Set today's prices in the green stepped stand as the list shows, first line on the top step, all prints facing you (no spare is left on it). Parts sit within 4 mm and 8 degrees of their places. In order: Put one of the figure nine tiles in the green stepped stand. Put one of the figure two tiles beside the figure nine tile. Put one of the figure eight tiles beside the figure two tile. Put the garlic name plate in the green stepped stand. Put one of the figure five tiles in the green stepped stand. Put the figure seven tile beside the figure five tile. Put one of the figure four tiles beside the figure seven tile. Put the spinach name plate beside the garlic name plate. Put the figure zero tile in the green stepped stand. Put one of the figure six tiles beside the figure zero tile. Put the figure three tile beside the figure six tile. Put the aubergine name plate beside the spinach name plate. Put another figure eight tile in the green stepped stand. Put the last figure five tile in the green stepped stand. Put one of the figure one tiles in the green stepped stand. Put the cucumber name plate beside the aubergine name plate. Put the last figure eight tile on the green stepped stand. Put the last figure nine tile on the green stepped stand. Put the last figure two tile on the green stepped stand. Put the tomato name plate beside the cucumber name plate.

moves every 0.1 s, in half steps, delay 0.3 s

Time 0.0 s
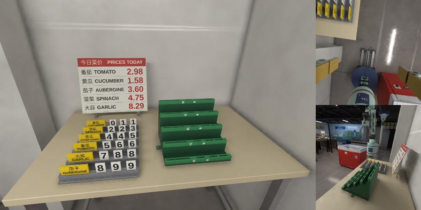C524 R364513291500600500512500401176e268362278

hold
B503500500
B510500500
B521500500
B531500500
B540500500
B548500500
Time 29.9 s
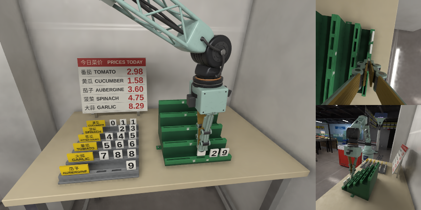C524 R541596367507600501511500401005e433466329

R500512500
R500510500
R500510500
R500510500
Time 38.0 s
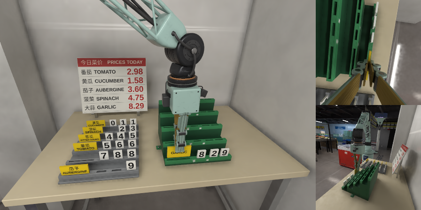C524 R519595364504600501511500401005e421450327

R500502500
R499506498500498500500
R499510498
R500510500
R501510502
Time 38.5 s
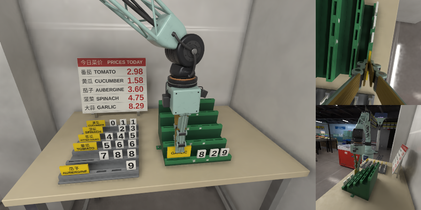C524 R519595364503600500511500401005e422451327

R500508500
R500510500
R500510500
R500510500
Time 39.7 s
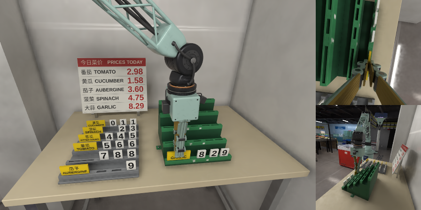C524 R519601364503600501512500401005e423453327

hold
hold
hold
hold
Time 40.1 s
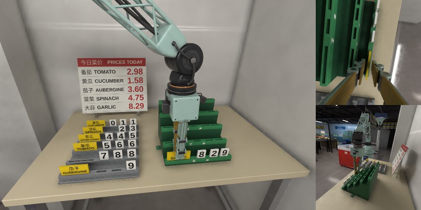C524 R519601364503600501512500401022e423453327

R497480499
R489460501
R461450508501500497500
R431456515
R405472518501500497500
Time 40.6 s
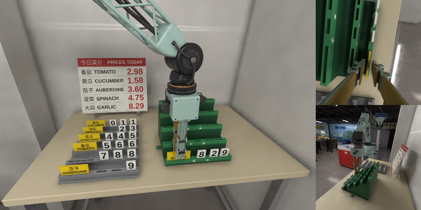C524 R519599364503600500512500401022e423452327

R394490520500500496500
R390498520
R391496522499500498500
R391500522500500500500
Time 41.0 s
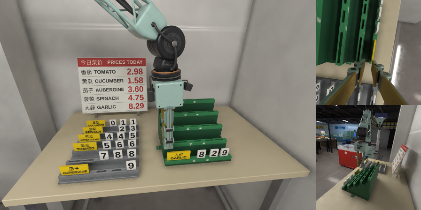C524 R505590367506600502512501401022e411439327

R389500523500500500500
R393500521500500500500
R393500521500500500500
R394506520
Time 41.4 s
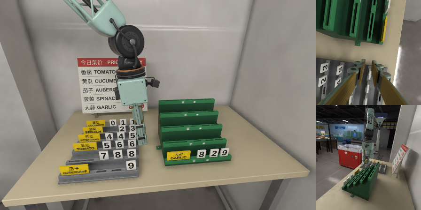C524 R481590371511599502512500401022e394427329

R401514519499500503500
R427532513499500503500
R456548508
R482546505500500504500
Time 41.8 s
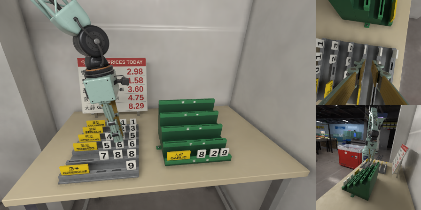C524 R457591376514599502512500401022e380419331

R494532501
R500516500
hold
hold
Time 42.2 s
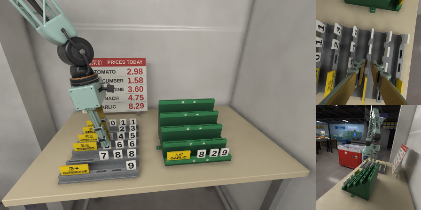C524 R446599378515599501512499401022e378420336

hold
R500500500500500500478
hold
hold
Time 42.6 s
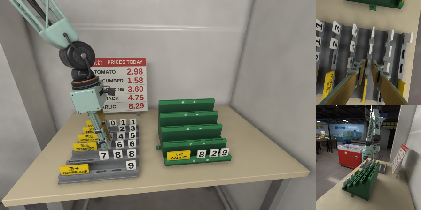C524 R446601378514599502512500401022e380421337

hold
hold
hold
R499498498
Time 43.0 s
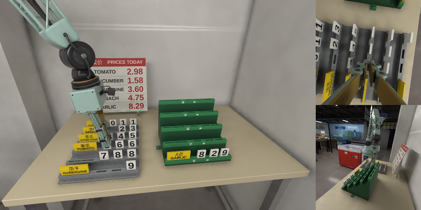C524 R446601378514599502512500401005e380421337

R500482500
R502460499
R502432499
R507416501
R530414501
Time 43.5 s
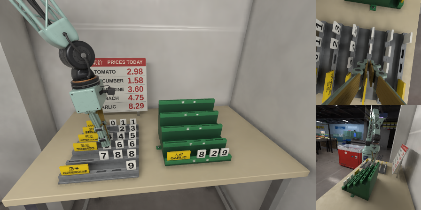C524 R446600378514599502512500401005e379420336

R558426502
R584456504
R600482507
R608500504
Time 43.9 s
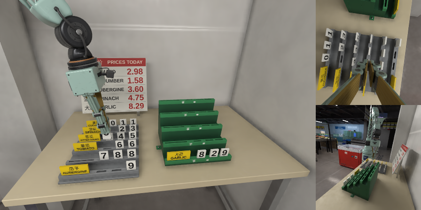C524 R449583378514599502512500401005e371413329

R608502504
R609504503
R608504504
R609502503
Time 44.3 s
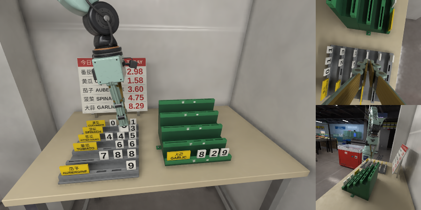C524 R469576379511599501512500401005e381419329

R608504504
R608504504
R608504504
R609504503
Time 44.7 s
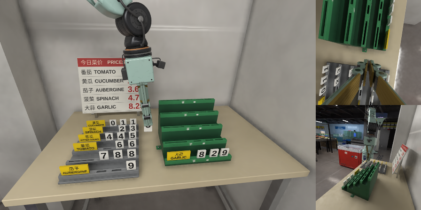C524 R492576380511599501512500401005e395429331

R609504503
R608504504
R608504504
R609504503
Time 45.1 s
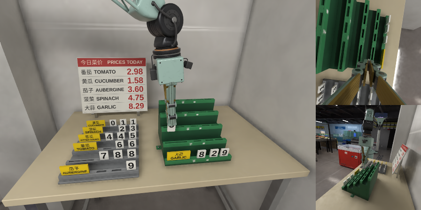C524 R515576381511599501512500401005e410442333

R608506504
R603508505
R598514503
R581526506
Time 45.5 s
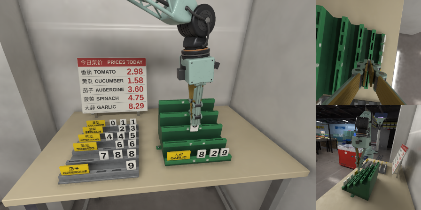C524 R539576381511599501512500401005e425459335

R559538504
R534538504
R515530503
R505516502
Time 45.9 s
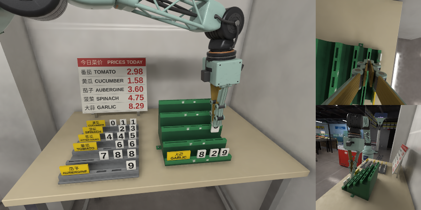C524 R559579382511599501512500401005e440483336

R502504499
hold
hold
hold
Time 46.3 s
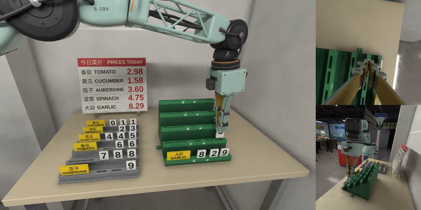C524 R563585382513599501512500401005e443490337

R500506500
R500510500
R500512500
R498510501
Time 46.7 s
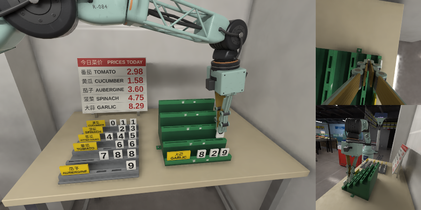C524 R563585382514599502512500401005e443489337

R498510501
R500512500
R500512500
R500512500
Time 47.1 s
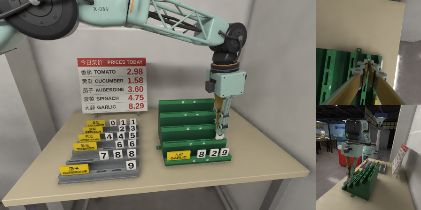C524 R563587382514599502512500401005e443489337

R500510500
R500510500
R500506500
R500502500500500500516
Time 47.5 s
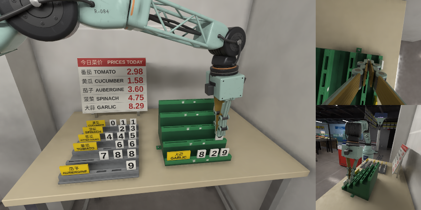C524 R563590382513599501512500401005e443490337

hold
R500504500
hold
hold
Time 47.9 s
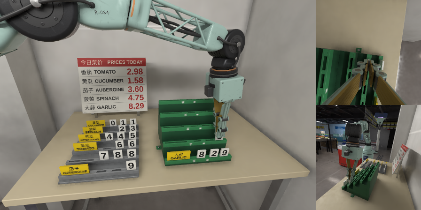C524 R563591382514599501512500401005e443490337

R500498500
hold
hold
hold
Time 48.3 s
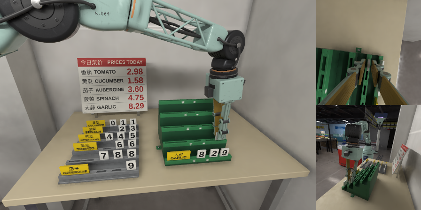C524 R563592382513599501512500401022e443490337

R497480499
R492462498
R465454494
R437464489
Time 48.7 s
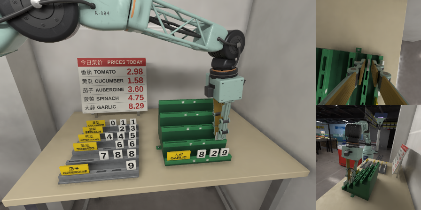C524 R563591382513599501512500401022e443490337

R414474486499500503500
R404492484
R398506486
R395504483498500505500
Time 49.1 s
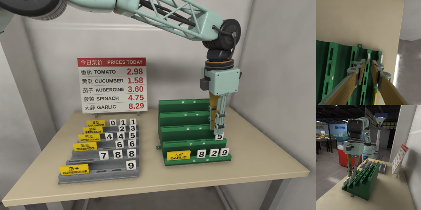C524 R556584381514599502512500401022e437476336

R395504483
R396508482
R396508482499500507500
R397506484498500508500
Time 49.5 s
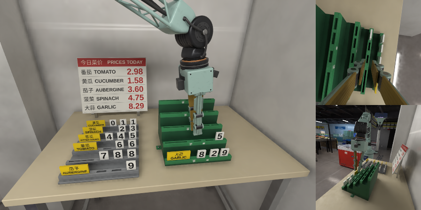C524 R534583378514599502512500401022e422454333

R397506484498500508500
R396508485498500508500
R396508482
R397508484499500507500
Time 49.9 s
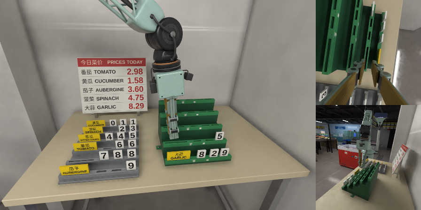C524 R511585374513599502512500401022e409439330

R396506482499500507500
R396508482498500508500
R397508484498502508500
R397508484
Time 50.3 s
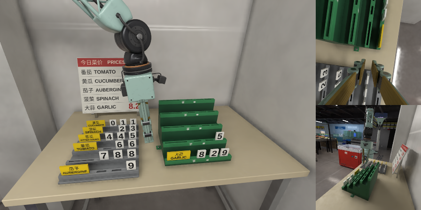C524 R487587370512599502512500401022e396428327

R400514485499500507500
R407524485
R432538489
R459548495
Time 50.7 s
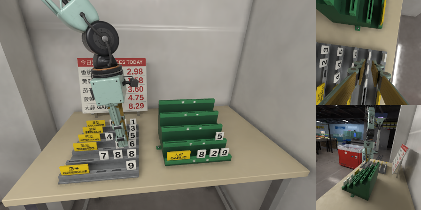C524 R464589366510599501511500401022e384419325

R485546497
R497534499498500505500
R500516500
hold
